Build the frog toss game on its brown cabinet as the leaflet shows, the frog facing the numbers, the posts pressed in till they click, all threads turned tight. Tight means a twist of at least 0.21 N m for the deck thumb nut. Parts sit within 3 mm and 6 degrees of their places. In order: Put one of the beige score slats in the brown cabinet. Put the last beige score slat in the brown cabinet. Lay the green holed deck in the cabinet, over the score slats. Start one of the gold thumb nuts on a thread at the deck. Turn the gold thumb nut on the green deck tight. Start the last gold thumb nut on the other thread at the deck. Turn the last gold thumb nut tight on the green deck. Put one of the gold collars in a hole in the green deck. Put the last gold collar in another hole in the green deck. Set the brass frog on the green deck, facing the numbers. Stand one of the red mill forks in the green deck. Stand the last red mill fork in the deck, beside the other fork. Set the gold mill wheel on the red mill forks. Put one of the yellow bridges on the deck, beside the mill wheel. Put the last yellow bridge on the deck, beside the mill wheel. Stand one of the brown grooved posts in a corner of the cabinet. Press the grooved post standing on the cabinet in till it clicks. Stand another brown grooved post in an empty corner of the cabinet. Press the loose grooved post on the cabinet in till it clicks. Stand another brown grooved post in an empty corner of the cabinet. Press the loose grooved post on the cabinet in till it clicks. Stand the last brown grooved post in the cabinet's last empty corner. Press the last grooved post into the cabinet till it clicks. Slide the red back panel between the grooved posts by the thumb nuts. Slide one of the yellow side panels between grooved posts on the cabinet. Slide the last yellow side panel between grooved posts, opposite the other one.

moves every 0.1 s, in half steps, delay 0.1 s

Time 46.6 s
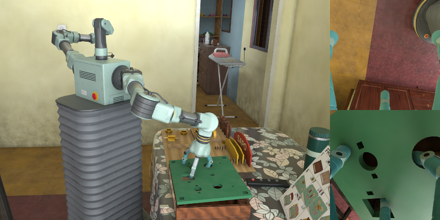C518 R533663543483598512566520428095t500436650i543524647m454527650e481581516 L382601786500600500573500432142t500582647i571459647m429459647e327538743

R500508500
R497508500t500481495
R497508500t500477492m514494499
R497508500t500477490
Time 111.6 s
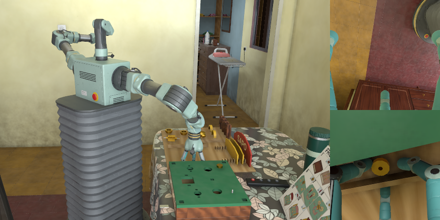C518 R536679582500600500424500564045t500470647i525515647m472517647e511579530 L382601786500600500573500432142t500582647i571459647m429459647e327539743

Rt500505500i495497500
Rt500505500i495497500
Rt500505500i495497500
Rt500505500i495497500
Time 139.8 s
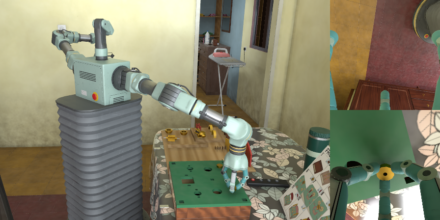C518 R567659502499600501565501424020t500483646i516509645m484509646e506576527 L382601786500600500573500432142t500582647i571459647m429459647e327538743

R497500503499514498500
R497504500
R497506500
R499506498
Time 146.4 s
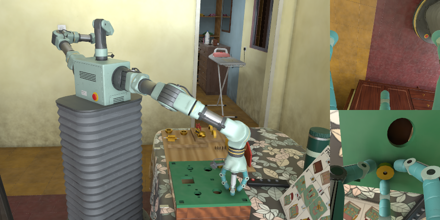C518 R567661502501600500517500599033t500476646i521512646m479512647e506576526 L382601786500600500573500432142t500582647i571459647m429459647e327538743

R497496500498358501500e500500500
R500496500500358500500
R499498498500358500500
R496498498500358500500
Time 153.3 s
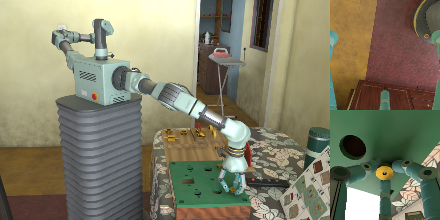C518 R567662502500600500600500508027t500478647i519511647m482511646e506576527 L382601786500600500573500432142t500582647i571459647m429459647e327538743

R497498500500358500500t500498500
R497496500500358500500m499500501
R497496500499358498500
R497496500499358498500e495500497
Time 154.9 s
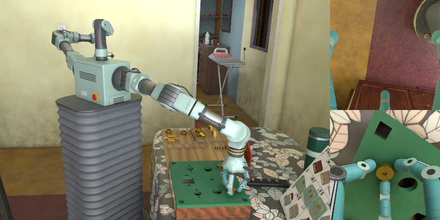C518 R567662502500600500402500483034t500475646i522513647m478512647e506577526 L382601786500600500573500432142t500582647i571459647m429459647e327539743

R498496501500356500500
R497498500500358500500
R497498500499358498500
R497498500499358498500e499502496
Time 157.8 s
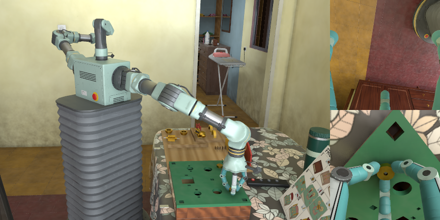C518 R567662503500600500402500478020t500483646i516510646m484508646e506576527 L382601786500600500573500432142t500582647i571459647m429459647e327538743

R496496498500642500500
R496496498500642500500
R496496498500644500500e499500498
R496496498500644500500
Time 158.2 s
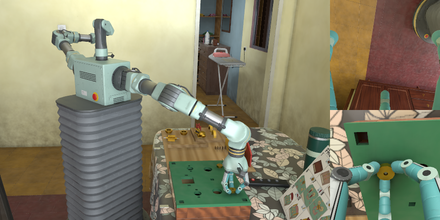C518 R567662502500600500417500555020t500483646i516510646m484509646e506577527 L382601786500600500573500432142t500582647i571459647m429459647e327538743

R496496498500644500500
R494496499500642500500
R496496501500642500500e499498498
R496496501500642500500
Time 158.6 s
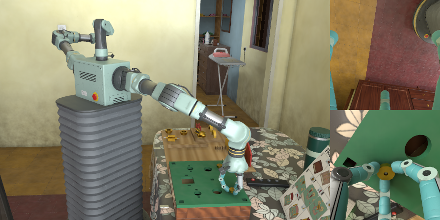C518 R567662502500600500483500599020t500483646i516510646m484509646e506577527 L382601786500600500573500432142t500582647i571459647m429459647e327539743

R496496501502644499500
R496496501502642499500i474484483m526487484
R497494503502642499500e499498498
R498496501500642500500
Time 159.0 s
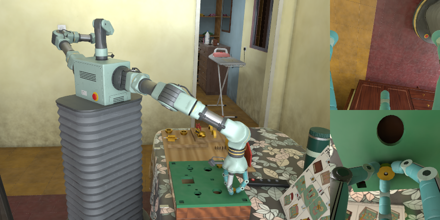C518 R567662502500600500560500580020t500483646i517510646m484509646e506576526 L382601786500600500573500432142t500582647i571459647m429459647e327538743

R498496501500644500500
R498496501500644500500e500502500
R498494501502642499500
R498496501502634499500
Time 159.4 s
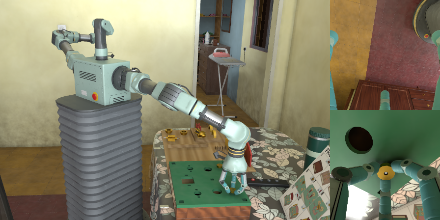C518 R567662502500600500600500501020t500483646i517509646m485509646e506576527 L382601786500600500573500432142t500582647i571459647m429459647e327538743

R498496501502598499500t500520489i474486483m524487484
hold
hold
hold
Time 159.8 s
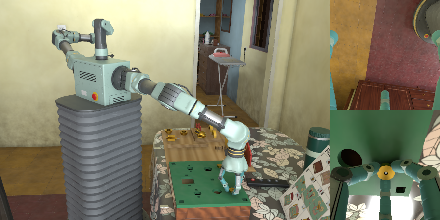C518 R566662502500600500592500460020t500483646i517509646m485509646e506576527 L382601786500600500573500432142t500582647i571459647m429459647e327538743

hold
R501496502500488500500t500515492i479490488m518490489
R501496502499470498500t500505498i493496497m506496497
R501496502499432498500t500499500i501500500m500501500
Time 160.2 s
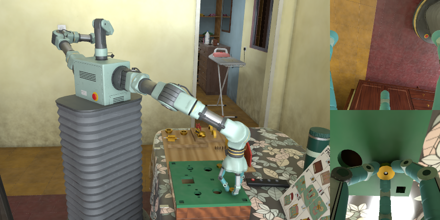C518 R567662502500600500593500463021t500482646i517509646m484509646e506576527 L382601786500600500573500432142t500582647i571459647m429459647e327538743

R498496501499396498500t500498500i502501500m499502500e496504495
R498496501500370500500t500498500i504501500m499503500
R498496501500360500500t500497500i504502500m498503500
R497496500500358500500t500495499m497503499
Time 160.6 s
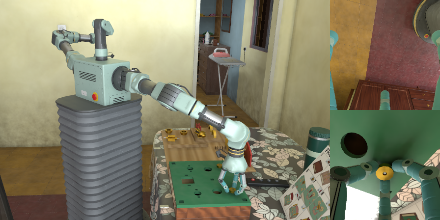C518 R567662503501600500599499517027t500479647i519510646m482511647e506576526 L382601786500600500573500432142t500582647i571459647m429459647e327539743

R499498498498358501500t500495500m497501500e500502500
R499498498498356501500t500497500
R499498498498356501500t500499500
R496498498500356500500t500501500m499500500
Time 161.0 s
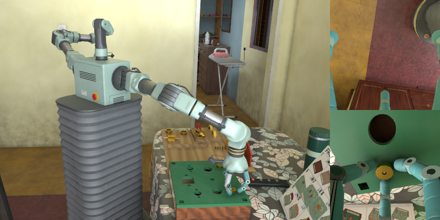C518 R567662502500600500556500583034t500474647i522512647m479512646e506576527 L382601786500600500573500432142t500582647i571459647m429459647e327538743

R497498500500358500500e496502498
R497496500500358500500
R497496500499358498500
R497496500499358498500
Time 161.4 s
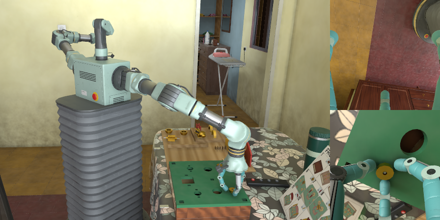C518 R567662502500600500478500598034t500475646i522512647m478512646e506577526 L382601786500600500573500432142t500582647i571459647m429459647e327538743

R497498500500358500500e499502498
R499498498500358500500
R499498498500356500500
R499498498500356500500
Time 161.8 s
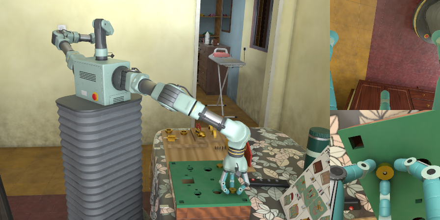C518 R567662502500600500409500542034t500475646i522512647m478512646e506577526 L382601786500600500573500432142t500582647i571459647m429459647e327538743

R497496500499356498500e499502496
R497496500499358498500
R497496500499358498500
R497498500498358501500
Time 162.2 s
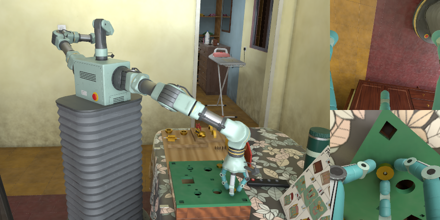C518 R567662502501600500404501472034t500475646i522512647m478512646e506577526 L382601786500600500573500432142t500582647i571459647m429459647e327538743

R497498500498358501500e502502499
R498498501498358501500
R499496498500358500500
R497496500500358500500
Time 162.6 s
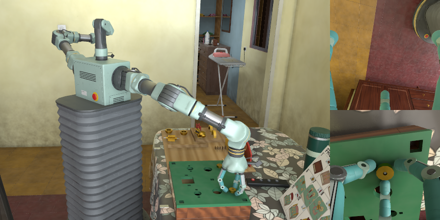C518 R567662502500600499454500411034t500475646i522512647m478512646e506577526 L382601786500600500573500432142t500582647i571459647m429459647e327538743

R499496498500356500500e497502497
R497498500500356500500
R497498500500364500500
R497498500500402500500
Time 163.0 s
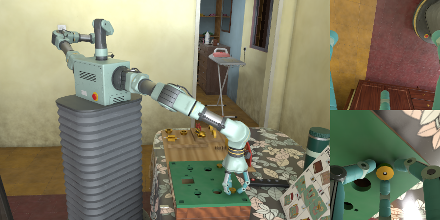C518 R567662502500600500533500406034t500475646i522512647m478512646e506577526 L382601786500600500573500432142t500582647i571459647m429459647e327538743

hold
hold
hold
hold
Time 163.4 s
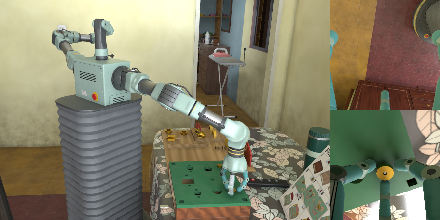C518 R567662502500600500562500421034t500475646i522512647m478512646e506577526 L382601786500600500573500432142t500582647i571459647m429459647e327538743

R499498498500512500500t500504500i496499500m503498500
R499498498500528500500t500506500i495498500m504498500
R499498498500566500500t500506498i492496497m508496497e499502498
R497498500500602500500t500502500i498499500m502499500
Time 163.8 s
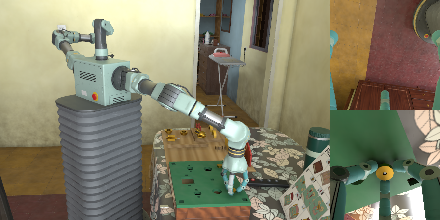C518 R567662502500600500555500416027t500479647i519511647m481511646e506577526 L382601786500600500573500432142t500582647i571459647m429459647e327538743

R497498500500628500500t500499500i499499500m503498500
R499496498500638500500t500507497i492496496m507495497e502500499
R499496498500642500500t500515493i481490490m517490490
R498496501502642499500t500521489i474486483m524485483
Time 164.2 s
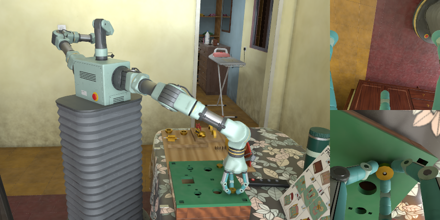C518 R567662502500600500488500401023t500480646i518509646m484510646e506577527 L382601786500600500573500432142t500582647i571459647m429459647e327538743

R498496501500642497500t500520490i475487484m523486484e499500496
R498496501499642498500
R497496500500642500500m522485485
R497496500500644500500e499500498
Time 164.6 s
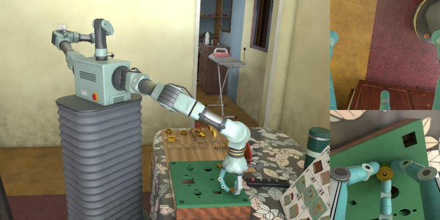C518 R567662502500600500414500449020t500482645i516509645m485511645e506577526 L382601786500600500573500432142t500582647i571459647m429459647e327538743

R497494500502644499500
R497494500500642500500
R497494500500642500500
R500496500500642500500e501500502
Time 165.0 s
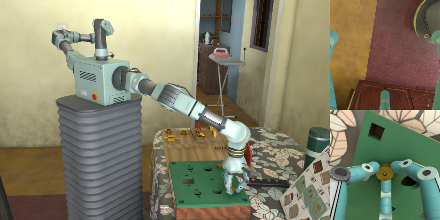C518 R567662502500600500401500517020t500482645i516509645m485511645e506577526 L382601786500600500573500432142t500582647i571459647m429459647e327538743

R500494500499642498500
R499494498499642498500
R499494498500642500500m521483485
R499496498502644499500e500502497
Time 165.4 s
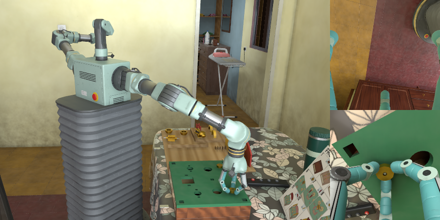C518 R567662502500600499444501583020t500482645i516509645m485511645e506577526 L382601786500600500573500432142t500582647i571459647m429459647e327538743

R499494498502644499500
R499494498500644497500
R499494498500642500500
R499494498500642500500e500500500
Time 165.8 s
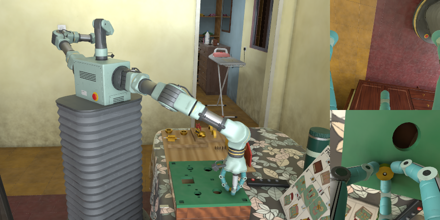C518 R567662502500600500523500597020t500482645i516509645m485510645e506577527 L382601786500600500573500432142t500582647i571459647m429459647e327538743

R499494498500642500500
R499494498500642500500
R497494500500642500500
R497494500499642498500e500498497
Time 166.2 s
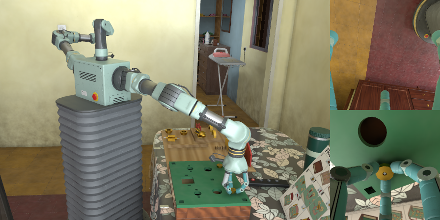C518 R567662502500600500586500551020t500482645i516509645m485510645e506577527 L382601786500600500573500432142t500582647i571459647m429459647e327539743

R497494500499642498500
R497494500500636497500
R497494500502598499500
R497494500500554500500
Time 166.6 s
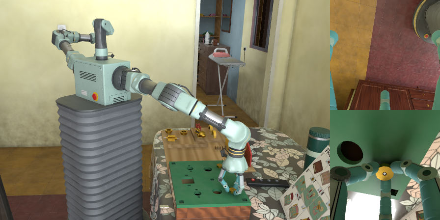C518 R567662502500600500597500475020t500482646i516509645m485510645e506576527 L382601786500600500573500432142t500582647i571459647m429459647e327538743

hold
hold
hold
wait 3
R496492498
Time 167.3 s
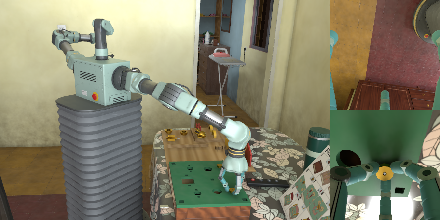C518 R567662502500600500592500461020t500482646i516509645m485510645e507576527 L382601786500600500573500432142t500582647i571459647m429459647e327538743

hold
Ri477486485m520483485
hold
R496492501
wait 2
R496492501502490499500t500510496i487493494m511491494
R496492501502472499500t500499500i499500500m501500500
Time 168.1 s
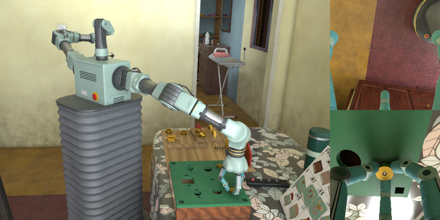C518 R567662502500600500592500461021t500482646i516509645m485510645e507576527 L382601786500600500573500432142t500582647i571459647m429459647e327538743

R496492501499434498500t500498500i501501500m499501500e496502495
R497494500499398498500t500497499i502501499m498501499e495506497
R497494500499372498500t500497500i502500499m498501499
R497498500500362500500t500498500
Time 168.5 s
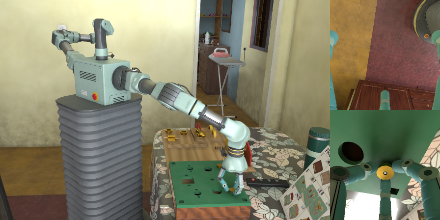C518 R566662502500600499599499489026t500479646i518511646m483511646e506576526 L382601786500600500573500432142t500582647i571459647m429459647e327538743

R498498501500358500500
R498498501498358501500
R500496500498358501500i501500500e500504500
R499496498498358501500t500499501i501501501m498501501
